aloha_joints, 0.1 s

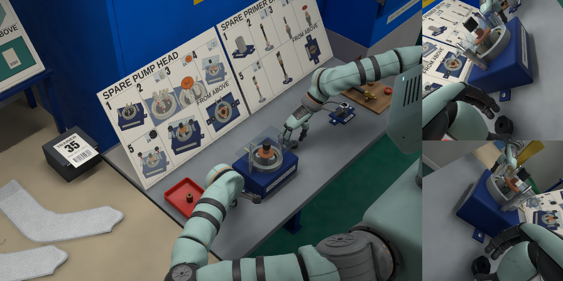R joints 76 69 -74 107 112 -50 -8, 489 -148 28, 0 0 -100, 35 94 0, 31, tips 13 17 104, 20 61 105, 5 61 106. L joints 65 67 -61 120 84 -60 36, 468 133 28, 0 0 -100, -64 77 0, 32, tips 13 -17 104, 20 -62 105, 6 -61 105. Torso joints 226. Base. Camera -151 780 1160, 51 -48 -71, -70 -71 -3
[1.135, 1.164, -1.064, 2.086, 1.469, -1.051, 0.633, 0.40, 0.013, -0.017, 0.104, 0.020, -0.062, 0.105, 0.006, -0.061, 0.105, 1.329, 1.199, -1.295, 1.873, 1.956, -0.869, -0.139, 0.38, 0.013, 0.017, 0.104, 0.020, 0.061, 0.105, 0.005, 0.061, 0.106, 0.226, 0.000, 0.000, 0.000]

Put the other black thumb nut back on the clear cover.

[1.117, 1.155, -1.069, 2.078, 1.444, -1.040, 0.627, 0.30, 0.013, -0.021, 0.104, 0.020, -0.058, 0.105, 0.006, -0.056, 0.105, 1.313, 1.189, -1.298, 1.866, 1.936, -0.856, -0.145, 0.27, 0.013, 0.021, 0.104, 0.020, 0.056, 0.105, 0.005, 0.055, 0.106, 0.226, 0.000, 0.000, 0.000]
